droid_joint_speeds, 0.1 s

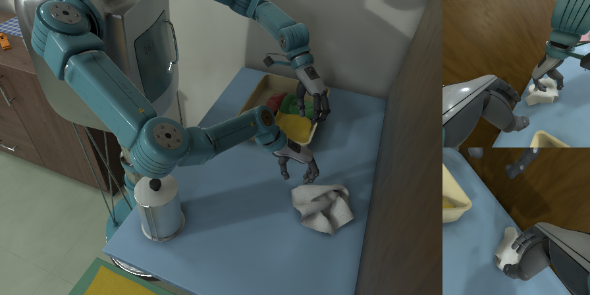R joints 63 29 -88 87 20 -59 74, 558 -121 867, 10 -3 -99, 99 7 9, 36, tips 15 21 124, 21 72 125, 4 72 125. L joints 66 27 -74 86 57 -42 16, 562 18 973, 9 -20 -97, -71 67 -21, 36, tips 15 -21 124, 21 -72 126, 4 -73 126. Torso joints 377. Base. Camera 519 -775 1582, -19 69 -70, 97 26 0

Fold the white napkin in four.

[0.07, 0.02, -0.11, -0.08, 0.11, 0.37, -0.47, 0.62, 0.000, 0.000, 0.000, 0.000, 0.000, 0.000, 0.000, 0.000, 0.000, 0.00, 0.00, 0.00, 0.00, 0.00, 0.00, 0.00, 0.63, 0.000, 0.000, 0.000, 0.000, 0.000, 0.000, 0.000, 0.000, 0.000, 0.000, 0.000, 0.000, 0.00]
